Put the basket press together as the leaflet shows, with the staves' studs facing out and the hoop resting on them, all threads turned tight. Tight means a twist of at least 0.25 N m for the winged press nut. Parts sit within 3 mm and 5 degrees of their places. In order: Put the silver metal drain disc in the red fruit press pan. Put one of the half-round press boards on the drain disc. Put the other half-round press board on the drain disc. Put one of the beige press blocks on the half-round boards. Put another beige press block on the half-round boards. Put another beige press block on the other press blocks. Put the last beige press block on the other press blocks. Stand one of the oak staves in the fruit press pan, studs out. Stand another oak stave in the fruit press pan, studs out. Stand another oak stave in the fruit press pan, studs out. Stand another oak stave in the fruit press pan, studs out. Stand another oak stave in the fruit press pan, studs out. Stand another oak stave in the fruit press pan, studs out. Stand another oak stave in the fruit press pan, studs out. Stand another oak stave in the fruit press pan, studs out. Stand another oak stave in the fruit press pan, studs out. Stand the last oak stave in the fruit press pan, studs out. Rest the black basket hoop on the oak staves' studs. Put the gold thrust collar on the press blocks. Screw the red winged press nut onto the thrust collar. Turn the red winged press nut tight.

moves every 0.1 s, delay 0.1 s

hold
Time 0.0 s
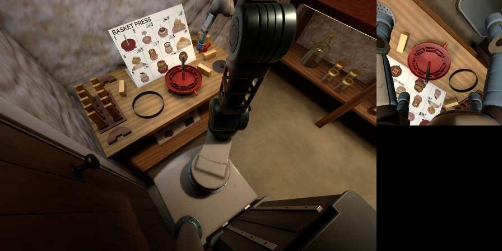C562 R529587389500600500415500447160t500407658i593500658m500593658r407500658e532542320

Ri503500499r497500499
Ri511500495r489500495
Ri518500490r482500490
Ri521500487r479500487
hold
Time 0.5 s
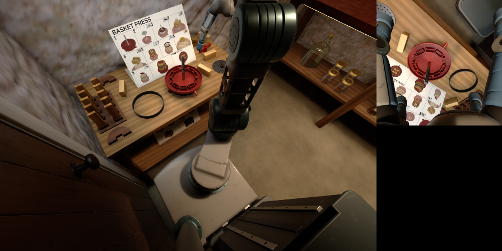C562 R529587389500600500415500447160t500407658i606500651m500593658r394500651e532542320

Ri512500491r488500491
Ri509500493r491500493
hold
Rt500501500i504500497m500499500r496500497
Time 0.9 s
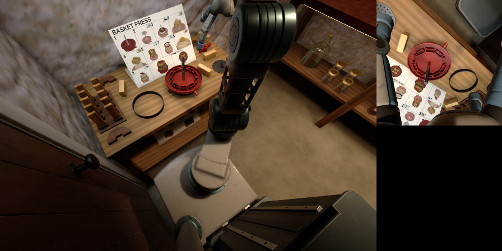C562 R529587389500600500415500447160t500407658i621500640m500593658r379500640e532542320

Rt500507500
Rt500528506m500483505
Rt500530506m500483505
Rt500530503m500483505
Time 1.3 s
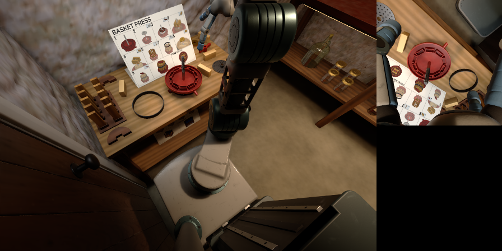C562 R529587389500600500415500447141t500425661i624500638m500585660r376500638e532542320

Rt500530499m500483503
Rt500528497m500483503
Rt500523495m500482502
Rm500482501
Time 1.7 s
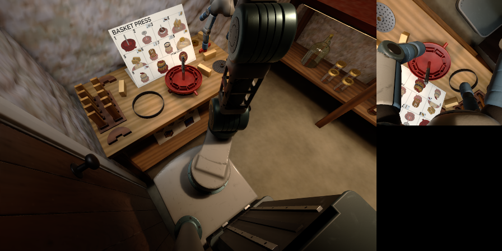C562 R529587389500600500415500447083t500462661i624500638m500564665r376500638e532542320

Rt500506497m500482500
Rm500486499
Rm500490499
Rm500493498
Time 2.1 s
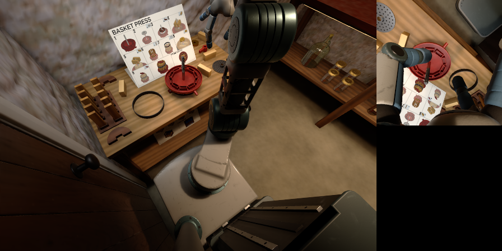C562 R529587389500600500415500447054t500471657i624500638m500545665r376500638e532542320

Rm500494498
R500499500m500495498
R500494500m500495498e500494500
R500486500m500495498e500485500
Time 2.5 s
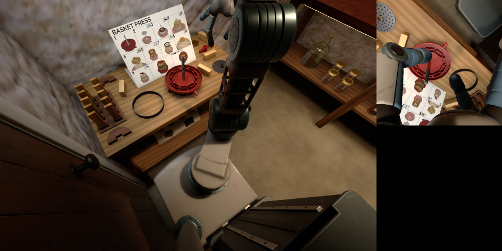C562 R529587389500600500415500447047t500472657i624500638m500538663r376500638e532542320

R500479500m500495497e500479500
R500479500m500495497e500478500
R500483500m500496497e500481500
R500491500m500496498e500489499
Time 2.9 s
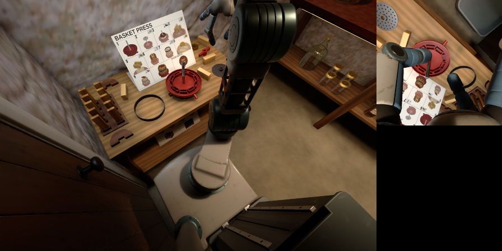C562 R529587389500600500415500447041t500472657i624500638m500532659r376500638e532543320

hold
hold
hold
R500499500500501500500
R500500502500503500500
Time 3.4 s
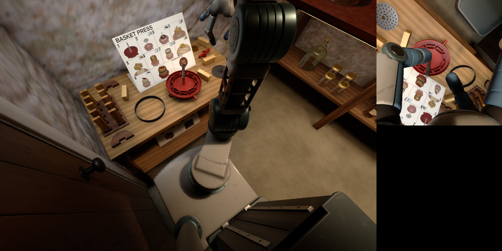C562 R529587389500600500415500447038t500472657i624500638m500529658r376500638e532542319

R501502506500506500500
R501504510500510500500
R502506512500515500500e501501511
R502508515500519500500e503502513
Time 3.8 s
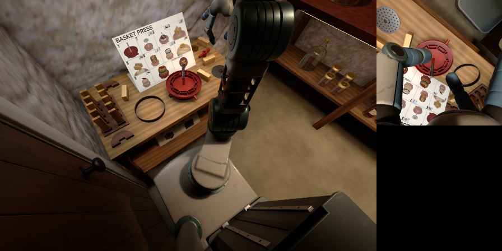C562 R530588391500600500411500454038t500472657i624500638m500529658r376500638e532542322

R503510519500522500500e502502516
R504512522500526500500e501502519
R504514524500529500500e501503520
R505516526501532500500e501505522
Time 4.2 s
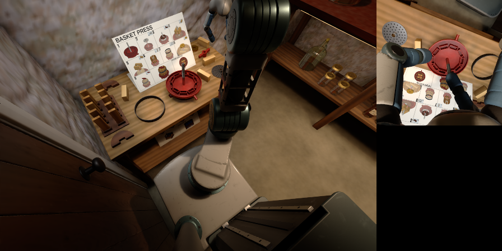C562 R531592399500600499401500485038t500472657i624500638m500529658r376500638e533543329

R506519527501535500500e502507524
R507522529500538500500e503509526
R508524530500540500500e503509527
R508526531501541499500e503511527
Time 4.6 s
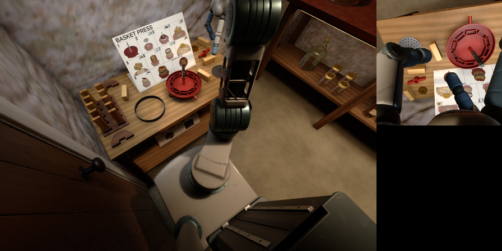C562 R533600410500600499406500535038t500472657i624500638m500529658r376500638e533545339

R508529530501543500500e504513527
R509531529501544500500e504515527
R510533529501545500500e505516527
R511535528501545500500e506518526
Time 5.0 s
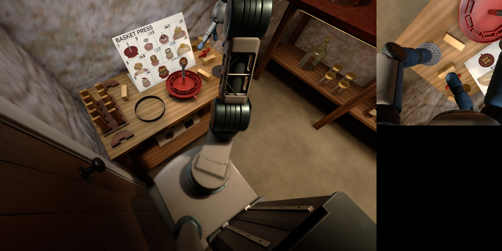C562 R537612423500600499445501583038t500471657i624500638m500529658r376500638e534551351

R511537526501545500500e507519525
R511538524501545500500e507521524
R511538522501544500500e507521522
R512538520501543500500e507522520
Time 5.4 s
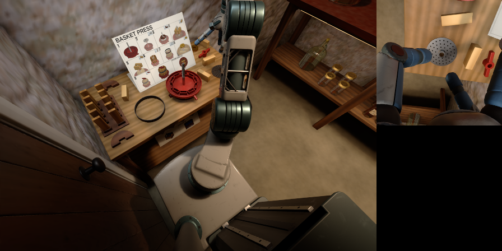C562 R541627434500600499507501600038t500471657i624500638m500529658r376500638e536560362

R511538518501541500500e507522518
R510537516501539500500e507522516
R510535513501537500500e506520514
R510534511501534500500e506519512
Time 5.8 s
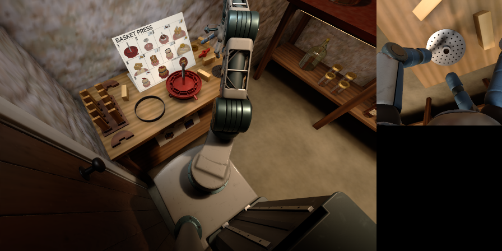C562 R545643442500600499563500578038t500471657i624500638m500529658r376500638e539570371

R508531509501531500500e506519511
R508528508501528500500e505517508
R506525506501525500500e504515507
R505522504500521500500e503513506
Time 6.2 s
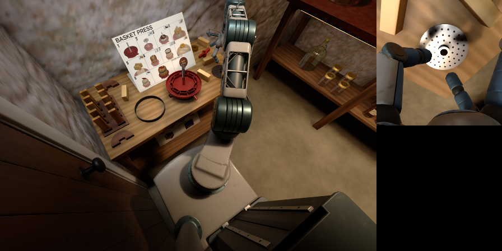C562 R549658446500600500593500537038t500471657i624500638m500529658r376500638e542580376

R505518503500517500500e503511504
R504514502501513500500e503507503
R502509502501509500500e502505501
R501505501500505500500
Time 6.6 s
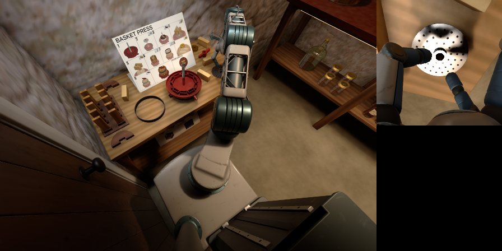C562 R551665447500600500599500516038t500471657i624500638m500529658r376500638e543583378

R501502500500502500500
R500500500
hold
hold
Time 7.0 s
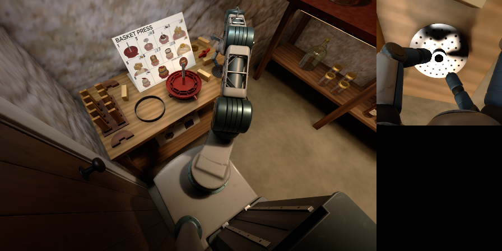C562 R551666447500600500599500511038t500471657i624500638m500529658r376500638e543584378

hold
R500499499
R500499498
hold
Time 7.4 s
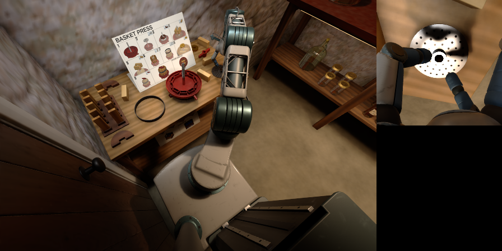C562 R551666447500600500599500511038t500471657i624500638m500529658r376500638e543584378

hold
hold
R500512500
R500522500
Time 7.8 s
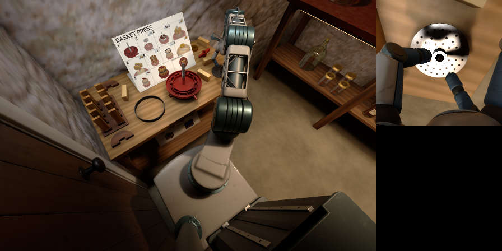C562 R551666447500600500599500511038t500471657i624500638m500529658r376500638e543583378

R500526500
R500522500
R500513499
hold
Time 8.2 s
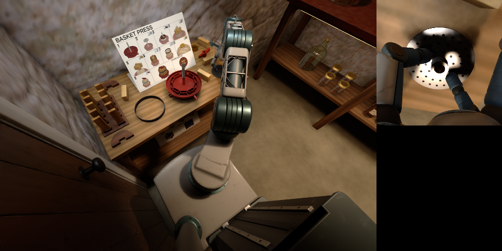C562 R552676447500600500599500511037t500472657i624500638m500528657r376500638e543588379

hold
Rt500505500m500495500
hold
Rt500505500m500495500
Rt500505500m500495500
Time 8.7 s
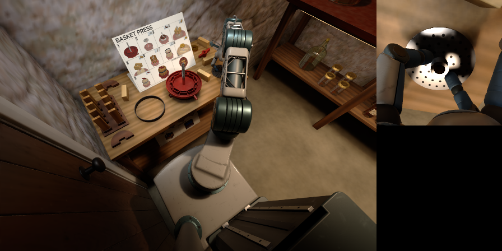C562 R551676447500600500599500511030t500476657i624500638m500525657r376500638e543587379

R499502500t500501500m500499500
Rt500509495i498500501m500484492r502500501
Rt500518490i495500504m500470483r505500504
Rt500523486i493500506m500465476r507500506
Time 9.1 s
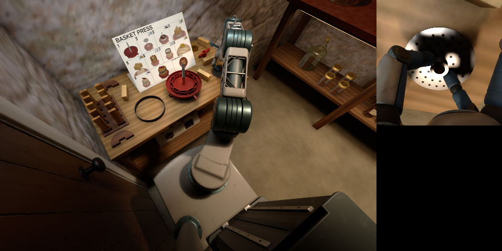C562 R552676447500600500599500511022t500480656i623500639m500521656r377500639e543588379

Ri493500505m500465476r507500505
Rt500523486i493500505r507500505
Rt500518490i493500505m500472483r507500505
Rt500514493i493500505m500477487r507500505
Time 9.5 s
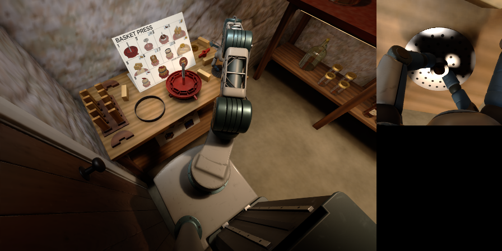C562 R551676447500600500599500511020t500481655i614500646m500520656r386500646e543588379

Rt500509496i493500505m500485493r507500505
R500499500i493500504r507500504
R500495500500501500500i493500504r507500504
R499483498500504500500i492500504r508500504
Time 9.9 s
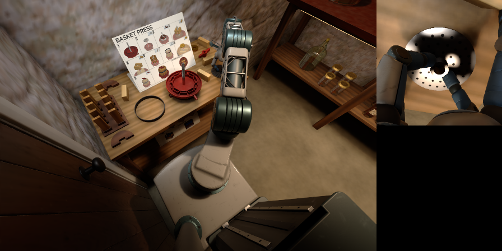C562 R551676447500600500599500511021t500480656i607500651m500520656r393500651e543588379

R497467495500508500500t500511495i493500504m500482491r507500504
R489453487501514500500t500513494i494500503m500478488r506500503
R481445480501518500500t500516492m500474485
R470445475499511500500t500518490m500470482e488457473
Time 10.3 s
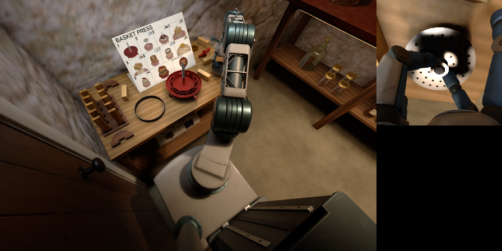C562 R549665444500600501600500499021t500480656i599500655m500521656r401500655e542578375

R462450473498500500500t500520488m500467479
R456456472498490500500t500523486m500465475
R452458472499484500500
R451458472500482501500t500522487
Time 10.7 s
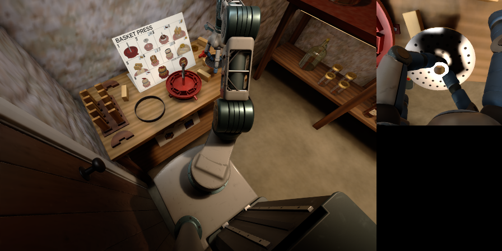C562 R535645434500600500600500495020t500481655i597500656m500520656r403500656e535562363

R452459473502483502500
R452462472503485503500
R449468471503485502500
R448480471501485500500e487490478
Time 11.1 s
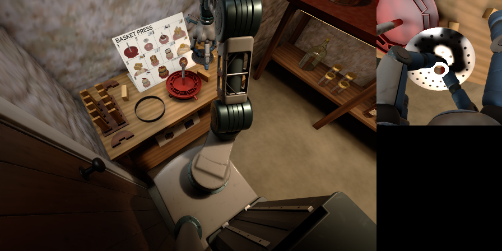C562 R515628422498600503598501519020t500481655i597500656m500520656r403500656e529551350

R450494474498484499500
R461506480496486498500
R473512487496490498500
R487509493498495499500
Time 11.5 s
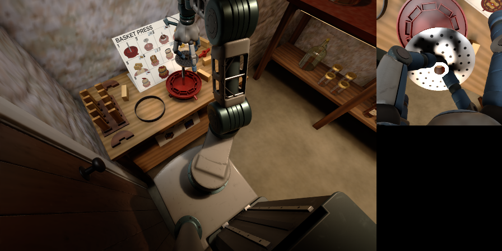C562 R494626411499600501591500541020t500481655i597500656m500520656r403500656e521548344

hold
hold
hold
hold
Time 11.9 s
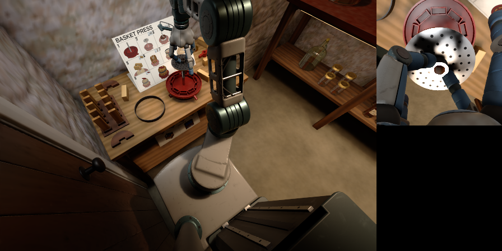C562 R492627410500600500590500543020t500481655i597500656m500520656r403500656e521548344

Rt500521489i514500492r486500492
Ri516500491r484500491
Ri515500491m500465475r485500491
Ri515500489r485500489
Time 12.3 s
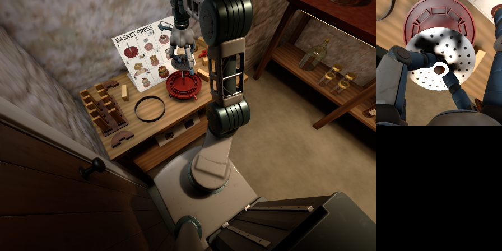C562 R492627410500600500590500543020t500480656i607500651m500520656r393500651e521548344

Ri512500490r488500490
Ri511500490r489500490
hold
hold
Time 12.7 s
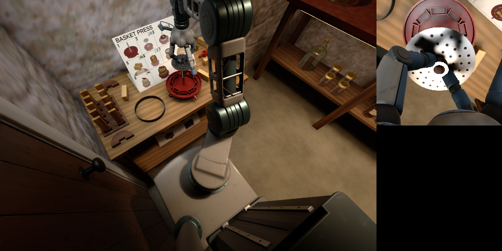C562 R492627410500600500590500543020t500480656i622500639m500519656r378500639e521548344

hold
R500500500
R500501500
R500503500
R500504500
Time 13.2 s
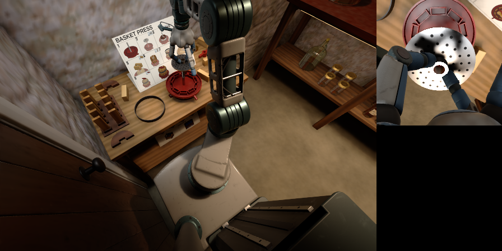C562 R492628410500600500590500543020t500480656i623500638m500519656r377500638e521548344

R500504500
R500504500
R500504499
R500504499
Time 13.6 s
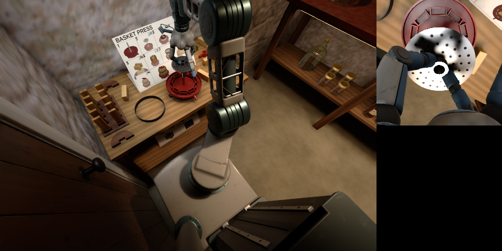C562 R492630410500600500590500543020t500480656i623500638m500519656r377500638e521549345

R500502500
hold
R500499500
hold
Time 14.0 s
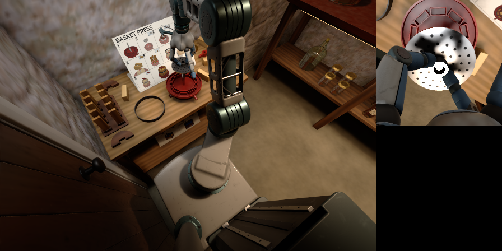C562 R492632410500600500590500543020t500480656i623500638m500519656r377500638e520549345

hold
R500516499
R500534499
R500544500
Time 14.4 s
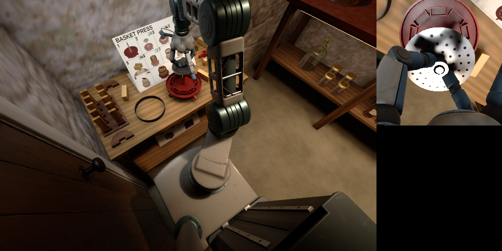C562 R492636410500600500590500543020t500480656i623500638m500520656r377500638e520549346

R500543500
R500532499503500499500
R499520498506500498500
R498510497510500497500
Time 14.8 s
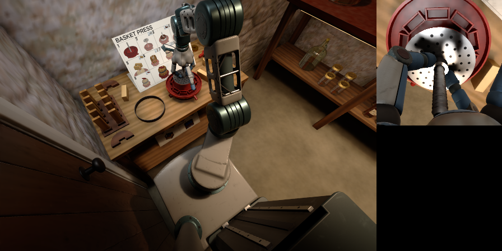C562 R492653409501600502590498543020t500480656i623500638m500519656r377500638e518552350

R499506497512500496500
R498503497513500495500
R499501497514500494500
R499501497515500494500
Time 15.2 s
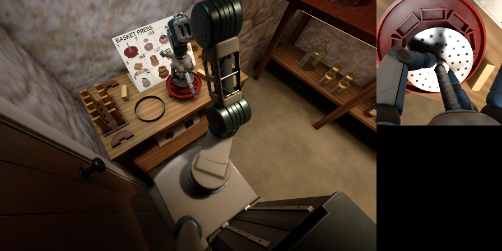C562 R492655409506598519590486542020t500481656i623500638m500520656r377500638e516550346

R499502497515500494500
R499503497514500495500
R499506497513500495500m500469477
R500511497511500495500
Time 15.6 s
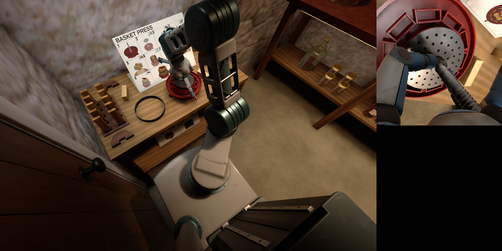C562 R492656409513591539588472537015t500483655i623500638m500517655r377500638e513548340

R500512498508500496500
R500499501497500501500t500517491m500467476
hold
hold
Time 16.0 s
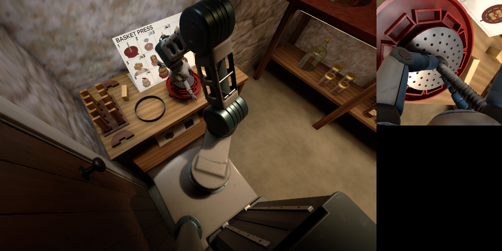C562 R492657408513589543588470536015t500484654i623500638m500518655r377500638e511548339

hold
hold
Rt500517491
R500499502502500499500
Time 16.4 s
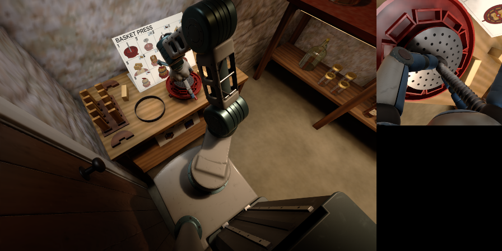C562 R492657408513590543588470536015t500484654i623500638m500518655r377500638e511548339

R500504501506500497500
R500510501508500495500
R500515501506500496500
R500519502
